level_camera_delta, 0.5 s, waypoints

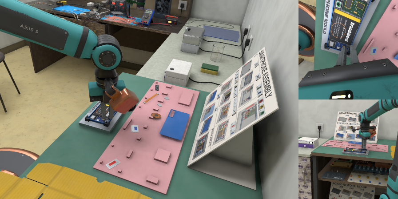R -100 480 612, 0 100 0, 96 0 27, 13. Camera 523, 5 55 83, 100 -9 0

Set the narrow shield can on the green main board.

R544496530500410500517
